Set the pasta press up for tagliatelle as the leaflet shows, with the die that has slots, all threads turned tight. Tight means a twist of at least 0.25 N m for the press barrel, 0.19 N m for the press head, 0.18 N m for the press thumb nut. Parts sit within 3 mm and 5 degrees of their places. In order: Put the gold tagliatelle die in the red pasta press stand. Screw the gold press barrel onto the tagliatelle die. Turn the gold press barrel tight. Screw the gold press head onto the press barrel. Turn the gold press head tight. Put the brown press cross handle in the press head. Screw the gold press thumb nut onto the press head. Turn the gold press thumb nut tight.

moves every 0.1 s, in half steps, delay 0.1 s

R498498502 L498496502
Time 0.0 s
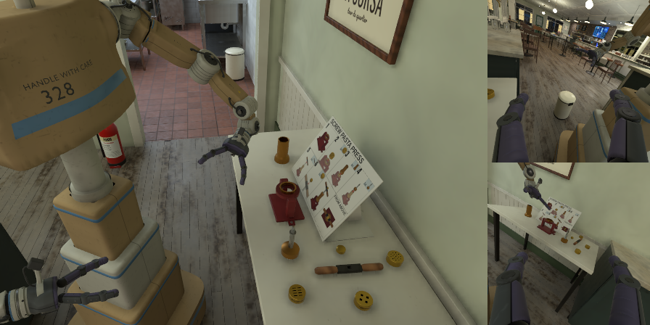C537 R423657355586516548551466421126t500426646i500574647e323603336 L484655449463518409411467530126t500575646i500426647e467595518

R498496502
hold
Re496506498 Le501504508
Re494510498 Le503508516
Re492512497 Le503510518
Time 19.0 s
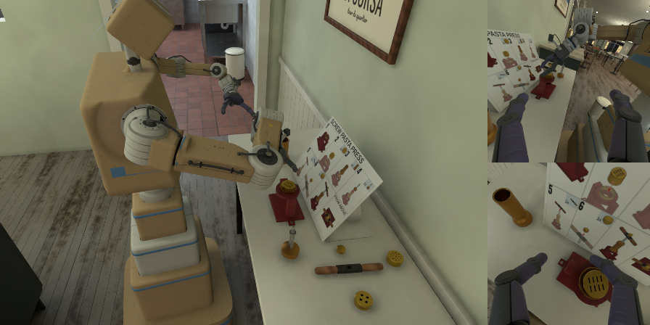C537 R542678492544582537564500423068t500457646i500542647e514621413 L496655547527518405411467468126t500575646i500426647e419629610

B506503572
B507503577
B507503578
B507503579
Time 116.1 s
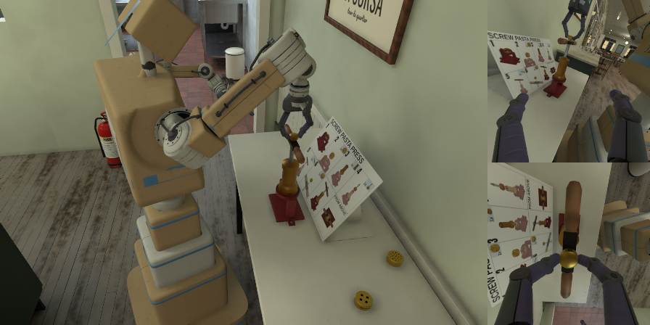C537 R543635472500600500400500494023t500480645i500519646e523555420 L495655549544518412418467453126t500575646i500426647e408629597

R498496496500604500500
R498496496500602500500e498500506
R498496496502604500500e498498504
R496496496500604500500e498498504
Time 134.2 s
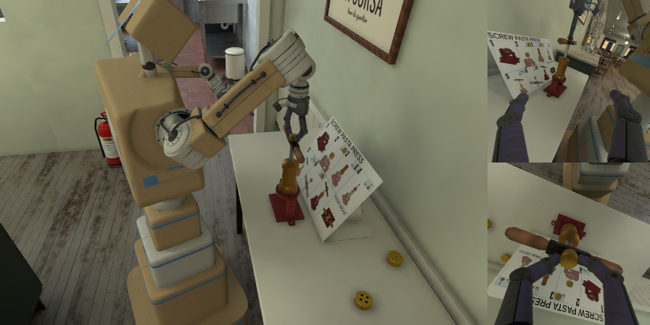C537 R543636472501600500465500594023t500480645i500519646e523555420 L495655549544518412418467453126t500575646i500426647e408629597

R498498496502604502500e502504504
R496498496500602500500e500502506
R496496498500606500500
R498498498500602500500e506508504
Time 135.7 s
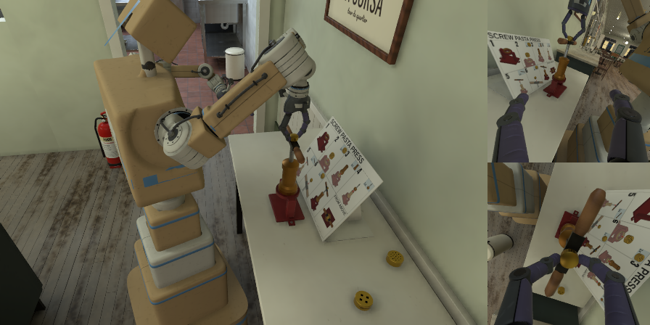C537 R543635472500600500587500550027t500479645i500522646e524556420 L495655549544518412418467453126t500575646i500426647e408629597

Rt500494500i500505500
hold
Rt500497501
R498498498502494500500
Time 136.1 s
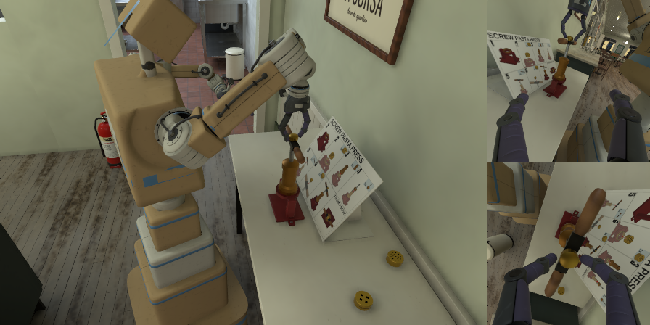C537 R543636472500600500587500550037t500473645i500527646e524556420 L495655549544518412418467453126t500575646i500426647e408629597

R498496498502468500500
R498494496500438500500e488488505
R498496496500414500500
R498496496500398500500
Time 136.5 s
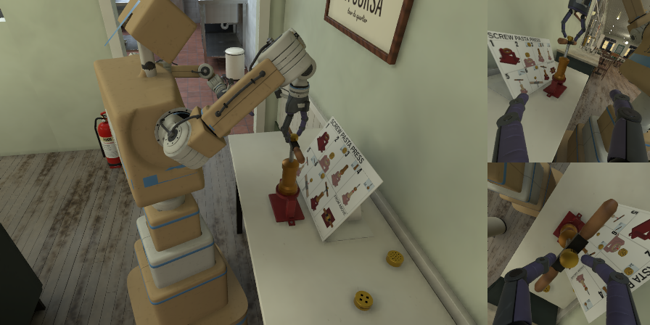C537 R543635472500600500566500575039t500472646i500527646e523555420 L495655549544518412418467453126t500575646i500426647e408629597

R498496496500394500500e484484507
R498498498500394498500
R498498498500396500500e496498506
R500496496500392500500e504506504
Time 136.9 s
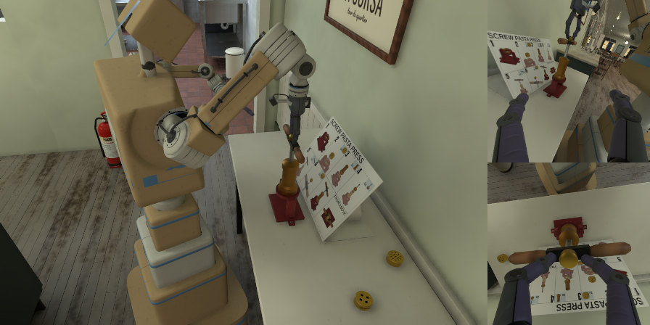C537 R543635472500600500492500600039t500472646i500527646e519551421 L495655549544518412418467453126t500575646i500426647e408629597

R500498496500392500500
R498498496500394500500e500502504
R498496498500396500500
R498498498500394500500e502502504
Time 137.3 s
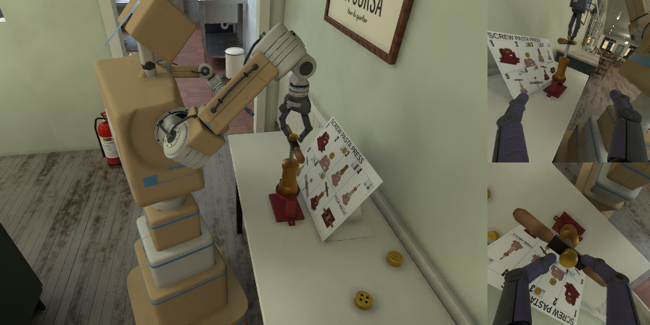C537 R543635472500600500421500562039t500472646i500527646e519551421 L495655549544518412418467453126t500575646i500426647e408629597

R498498496500394500500e506506502
R498500496500394500500
R498500496500392500500e500502504
R498498498500392500500
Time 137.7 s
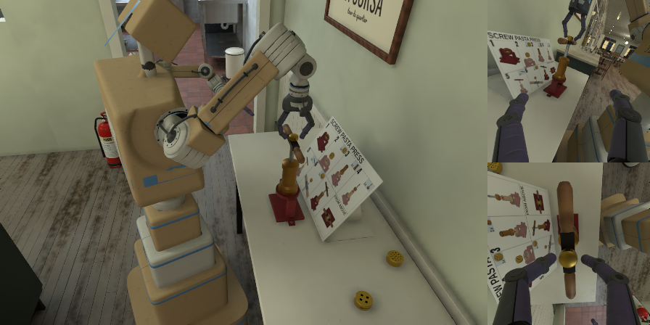C537 R543635472500600500401500485039t500472646i500527646e519551421 L495655549544518412418467453126t500575646i500426647e408629597

R500498498502396500500e502502504
R498498498502396500500e504506502
R498500496500408500500
R498500496500428498500
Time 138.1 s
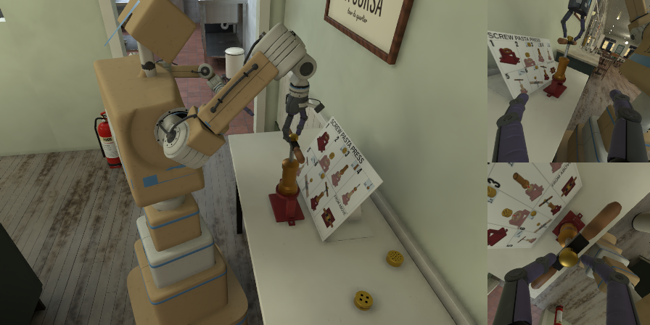C537 R543635472500600500440500420039t500472646i500527646e519551421 L495655549544518412418467453126t500575646i500426647e408629597

R498500496500460498500
hold
hold
Rt500505500i500496501
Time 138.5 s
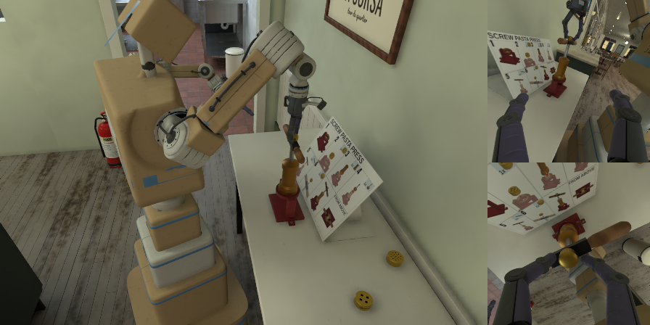C537 R543636472500600500463500407039t500472646i500527646e518550421 L495655549544518412418467453126t500575646i500426647e408629597

hold
Rt500506500i500495500
Rt500505500i500494500
Rt500501500i500494500
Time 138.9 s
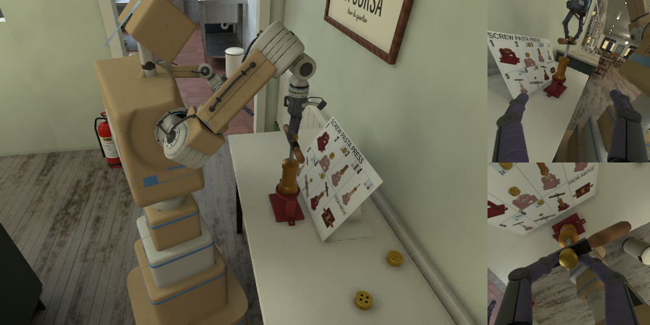C537 R543636472500600500462500407030t500477646i500523647e518550421 L495655549544518412418467453126t500575646i500426647e408629597

Ri500495500
Rt500507498i500492497
Rt500517494i500480492
R498498498t500525489i500469484
Rt500525489i500467483
R498496496502506500500t500525489i500466483
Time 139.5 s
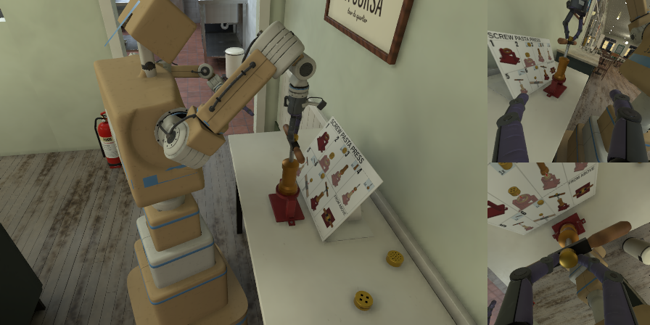C537 R543636472500600500462500407024t500479646i500520647e518550421 L495655549544518412418467453126t500575646i500426647e408629597

R500496496502532500500
R500496496500560500500t500519493i500474489
R500496496500584500500t500520492i500473488
R500496496500598500500t500522490i500470485
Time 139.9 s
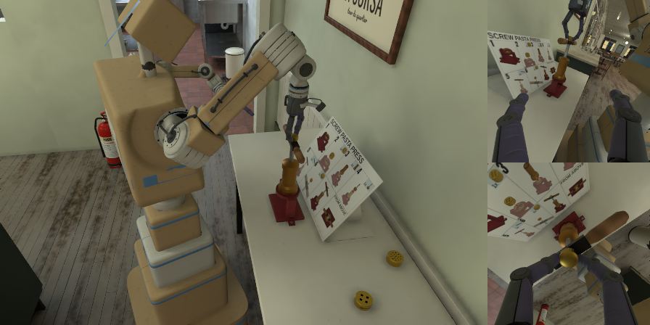C537 R543636472500600500442500419023t500480646i500519646e520552420 L495655549544518412418467453126t500575646i500426647e408629597

R500496496500602500500t500525489i500466483
R500496496500602500500
R498496496500602500500e506508504
R498496496500602500500t500524489e502502506
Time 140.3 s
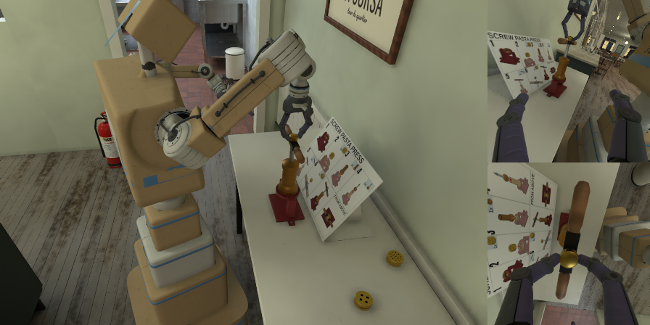C537 R543636472500600500402500483023t500480646i500520646e523555420 L495655549544518412418467453126t500575646i500426647e408629597

R498496496500602500500e500500506
R498496496500604500500e500502506
R498496496500602500500e498500506
R498496496500604500500
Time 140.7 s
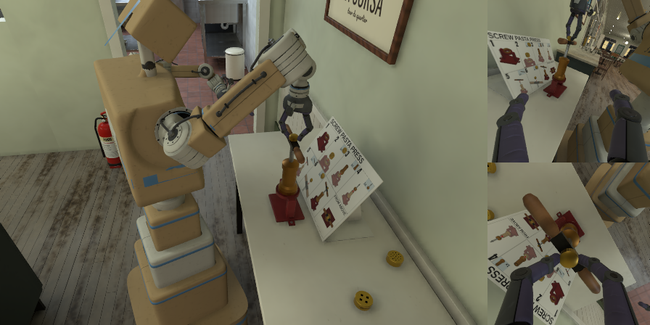C537 R543636472500600500418500557023t500480646i500520646e523556420 L495655549544518412418467453126t500575646i500426647e408629597

R496496496500604500500e500502504
R496496496502602500500e496496504
R496496496502604500500e498500504
R498496498500600500500e500502506
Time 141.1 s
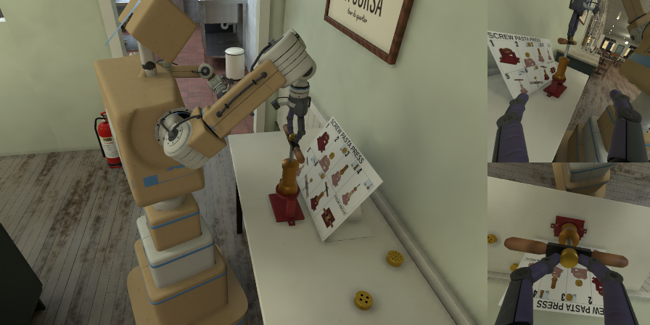C537 R543636472500600500483500599023t500480646i500520646e523555420 L495655549544518412418467453126t500575646i500426647e408629597

R498496498500594500500e499502508
R498498498500582500500
R498498496502562500500e500500504
R500496496502542500500
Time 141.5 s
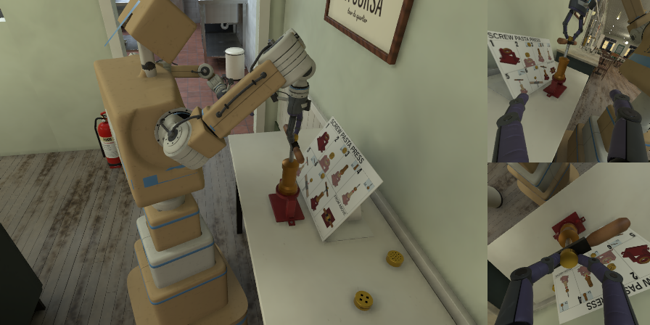C537 R543636472500600500551500586023t500480646i500519646e524556420 L495655549544518412418467453126t500575646i500426647e408629597

R498496498500534500500
R498498498500532500500
R498498498500530500500e500502504
R498496496500530500500
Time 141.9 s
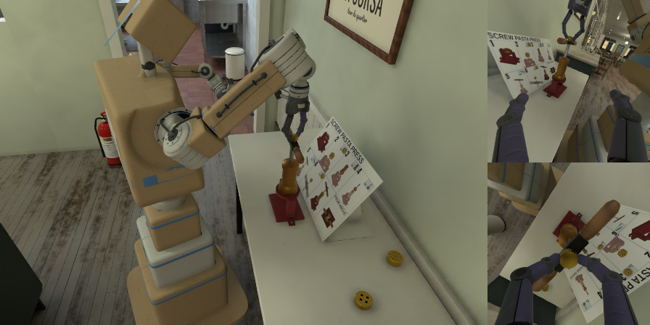C537 R543636472500600500573500568022t500480646i500519646e524556420 L495655549544518412418467453126t500575646i500426647e408629597

R498498496500530500500
R498498496502530500500
R500496496500520500500
hold
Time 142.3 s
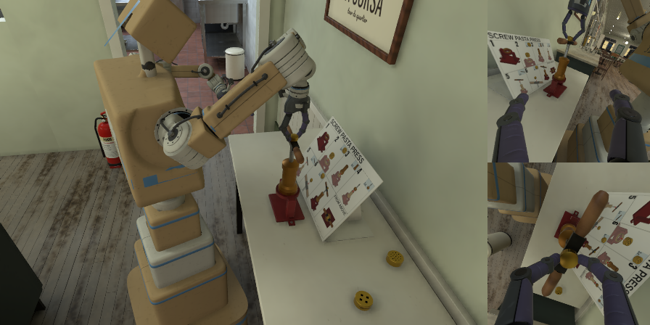C537 R543636472500600500586500551023t500480646i500519646e524556420 L495655549544518412418467453126t500575646i500426647e408629597

R498498498
hold
hold
R498498498502512500500
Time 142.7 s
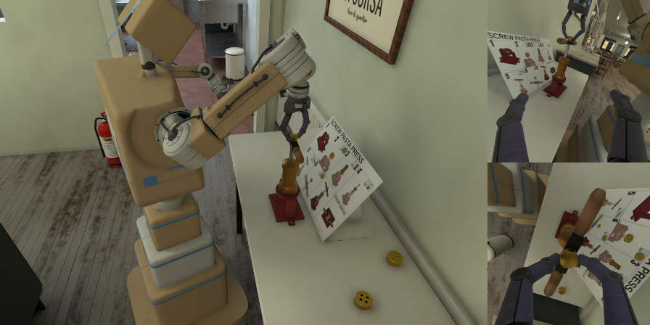C537 R543636472500600500587500548023t500480646i500519646e524557420 L495655549544518412418467453126t500575646i500426647e408629597

R498498498502520500500
R498498496500524500500
R498498496500524500500
R498498498500516500500
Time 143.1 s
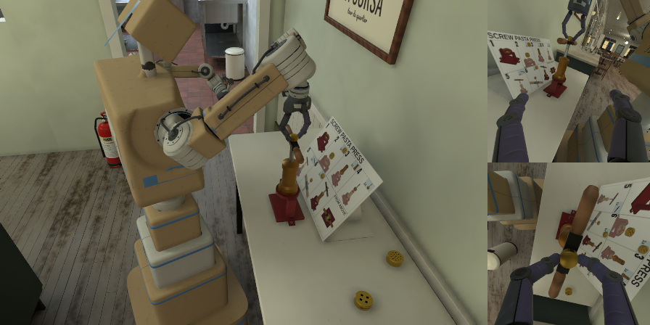C537 R543636472500600500593500537023t500480646i500520646e525557420 L495655549544518412418467453126t500575646i500426647e408629597

hold
hold
hold
Rt500518493i500474488
Rt500506498i500490497
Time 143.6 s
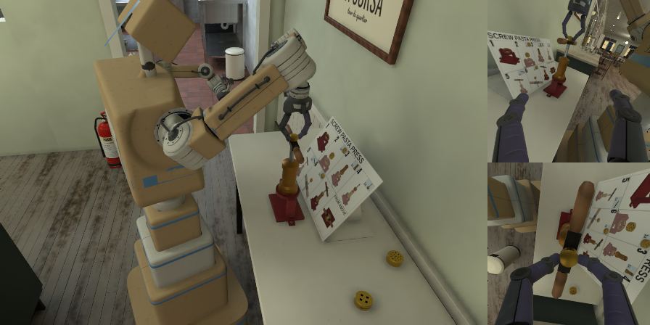C537 R543636471500600500595500532023t500480646i500519646e525558420 L495655549544518412418467453126t500575646i500426647e408629597

Rt500499500i500501500
Rt500497500i500503500
Rt500496500i500505500
Rt500489500i500511500
hold
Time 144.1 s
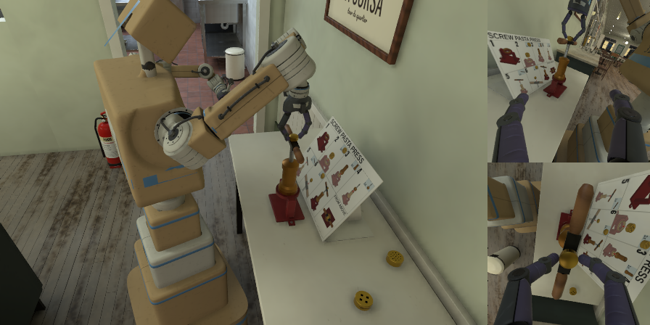C537 R543636472500600500595500532032t500476646i500524647e525558420 L495655549544518412418467453126t500575646i500426647e408629597

Rt500495500i500506500
Ri500501500
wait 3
Rt500503499i500496499
Rt500509498i500486497
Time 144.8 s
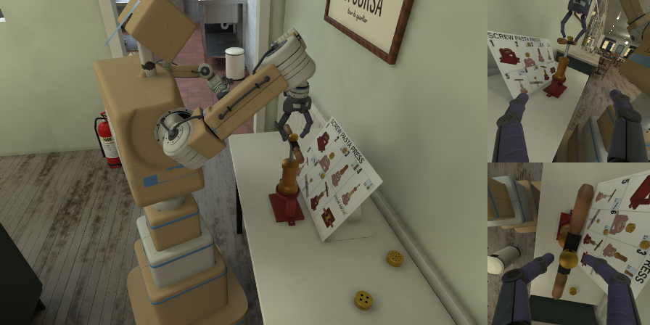C537 R543636472500600500595500532046t500468646i500531647e525558420 L495655549544518412418467453126t500575646i500426647e408629597

Rt500504500i500494499
Rt500509498i500486496
R498496496500488500500t500497501i500505501
R498494496500464500500i500506502
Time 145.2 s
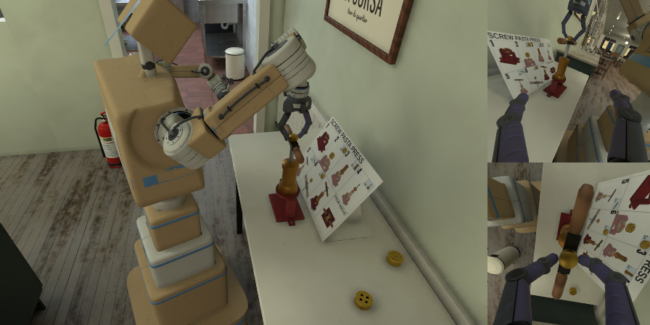C537 R543636472500600500594500533028t500477645i500521645e525558420 L495655549544518412418467453126t500575646i500426647e408629597

R498494496500442500500i500508502e488488505
R498496496500426500500i500504501
R498498498500426500500i500501500
R500502498500438500500
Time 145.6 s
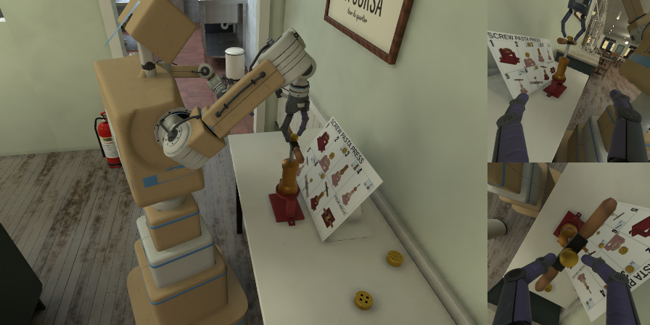C537 R543635472500600500569500572040t500472646i500528647e523555420 L495655549544518412418467453126t500575646i500426647e408629597

R500502496500458500500
hold
R498498496502496500500
hold
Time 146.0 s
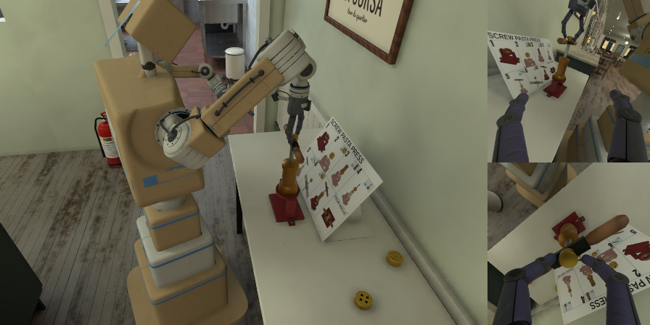C537 R543636472500600500549500587040t500472646i500528647e522555420 L495655549544518412418467453126t500575646i500426647e408629597

hold
Rt500505500i500495500
hold
Ri500495500
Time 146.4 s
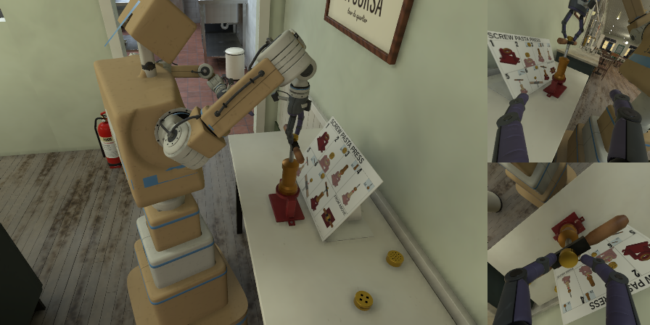C537 R543636472500600501549500587035t500474646i500526647e522555420 L495655549544518412418467453126t500575646i500426647e408629597

Rt500504500i500495500
Rt500504500i500495500
Rt500504500i500495500
Rt500503499i500494498
Rt500512496i500481493
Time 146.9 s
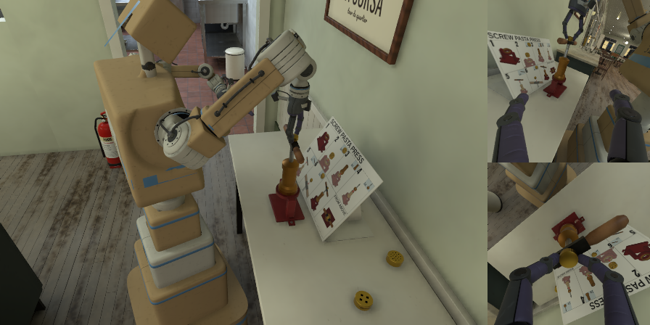C537 R543636472500600500549500587024t500479646i500519646e522555420 L495655549544518412418467453126t500575646i500426647e408629597

Rt500521491i500470485
Rt500524489i500467483
R498496496500512500500t500524489i500467483
R498496496500534500500
R496496496500544500500
R496496496500542500500e502502506
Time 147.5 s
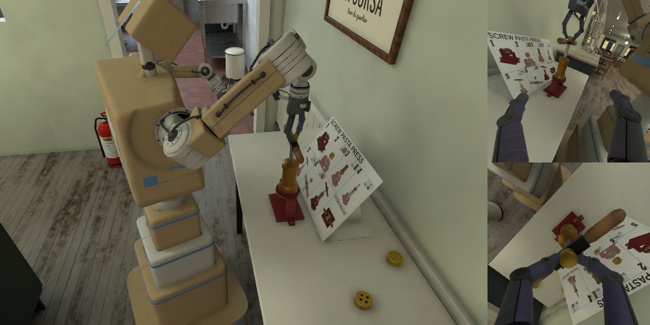C537 R543636472500600500562500578023t500480645i500519646e523555420 L495655549544518412418467453126t500575646i500426647e408629597

R496498496500534500500
R494496500500528500500
R494496502500528500500
R494496504500526500500
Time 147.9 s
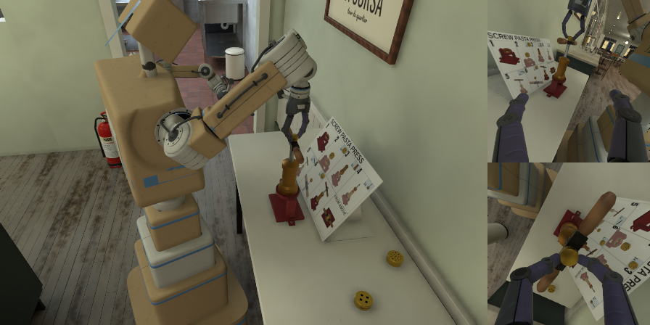C537 R544636471500600500580500561022t500481645i500519646e524556420 L495655549544518412418467453126t500575646i500426647e408629597

R494496502502528500500
R496498500502528500500
R496498500500520502500
R496498498500510500500
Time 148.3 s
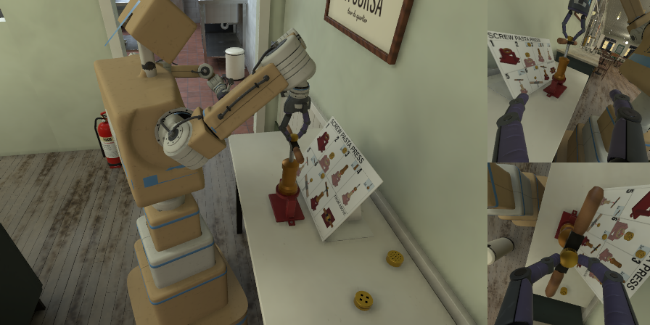C537 R543636471500600500590500544023t500481645i500520646e525557419 L495655549544518412418467453126t500575646i500426647e408629597

R498498498500504500500
hold
hold
R498498498500504500500
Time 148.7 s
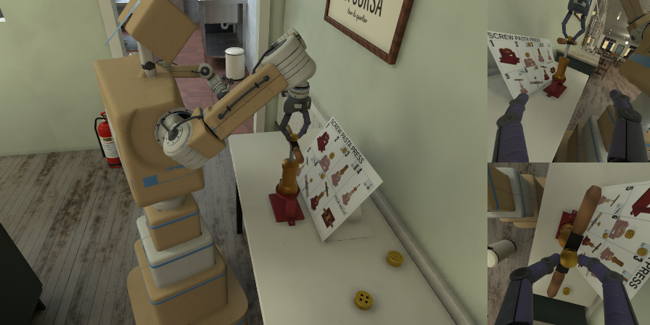C537 R543636472500600500591500542023t500481645i500520646e525557420 L495655549544518412418467453126t500575646i500426647e408629597

hold
R498498498500504500500
hold
hold
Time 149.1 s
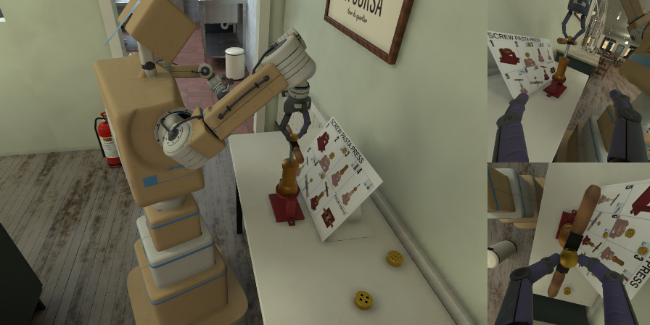C537 R543636471500600500591500541023t500480645i500520646e525557420 L495655549544518412418467453126t500575646i500426647e408629597

Rt500512496i500482493
Rt500501500i500499500
Rt500498500i500502500
Rt500496500i500503500
Rt500490500i500509500
R498498496t500489500i500510500
Rt500494500i500507500
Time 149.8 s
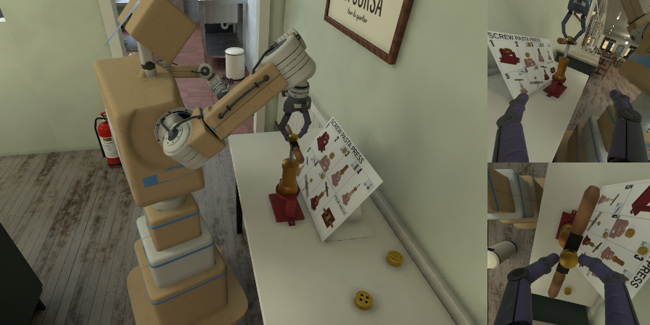C537 R543636472500600500592500540033t500475646i500524647e525557420 L495655549544518412418467453126t500575646i500426647e408629597

hold
hold
hold
R498476496t500488500i500512500e484480505
R499454492500498498500t500476500i500524500e470464502
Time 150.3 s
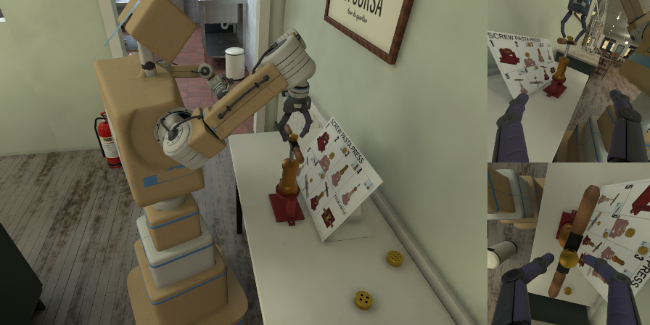C537 R543636472500600500592500540046t500468646i500531647e525557420 L495655549544518412418467453126t500575646i500426647e408629597

R506448472501488488500t500466500i500534500e469462480
R515458449499478478500t500471500i500532499
R522472431500476476500t500482500
R527484422499480478500t500493500i500510499
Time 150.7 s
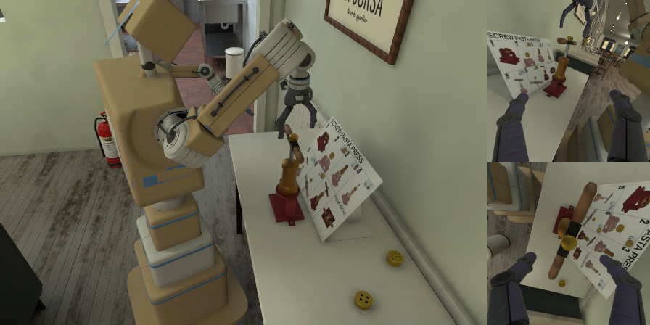C537 R545626466509600500588492548113t500434647i500564648e519549414 L495655549544518412418467453126t500575646i500426647e408629597

R529492418497486480500t500495500
R527492420497490482500t500497499e492496433
R527492420497494482500t500499499e488500431
R525494419499496482500t500501500e490508433
